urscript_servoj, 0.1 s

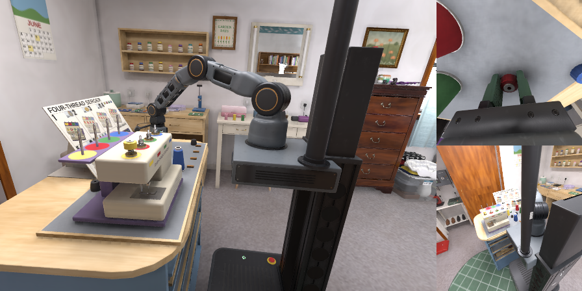R joints 26 66 66 -2 48 -66, 577 -272 27, 0 0 -100, 65 -76 0, 28. Torso joints 578. Base. Camera 179 744 406, 8 -94 -33, -99 -10 5
servoj([0.4502, 1.1534, 1.1525, -0.0268, 0.8291, -1.1445])
rq_move(178)
set_torso([0.578])
set_base([0.000, 0.000, 0.0000])

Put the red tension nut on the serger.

servoj([0.4446, 1.0706, 1.2032, -0.0237, 0.8613, -1.1510])
rq_move(212)
